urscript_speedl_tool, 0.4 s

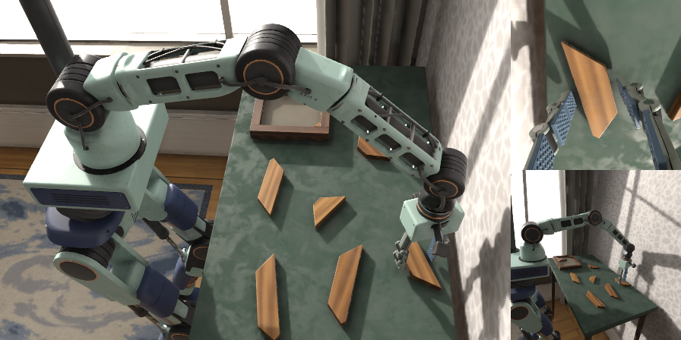R 261 967 543, -1 100 1, -97 0 -23, 60. Base. Camera 1000, -6 77 64, 100 8 0

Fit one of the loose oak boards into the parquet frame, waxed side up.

speedl(in_tool([0.000, 0.001, 0.005, -0.01, 0.01, 0.00]), a=5)
rq_move(144)
set_base([0.000, 0.000, 0.000])
